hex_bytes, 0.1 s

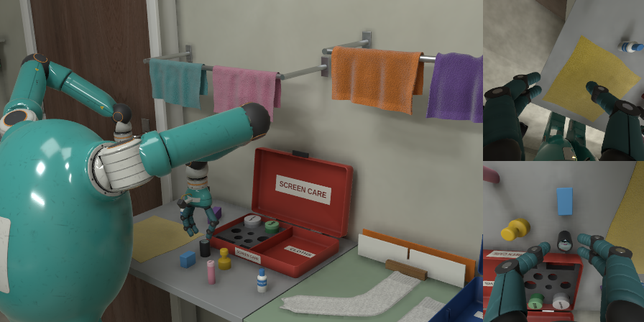R -148 762 1691, 1 100 1, -81 0 58, 41, tips 0 -29 145, 12 29 147, -12 29 147. L -407 691 1964, 1 100 1, 96 0 -26, 70, tips 0 44 146, 12 -43 147, -12 -43 147. Base. Camera 846, -1 31 95, 100 4 0

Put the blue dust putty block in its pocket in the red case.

8D181A8398018037E9ADF8008008008008008008007F380080080080080080080072C800800800800800800800800800800800800
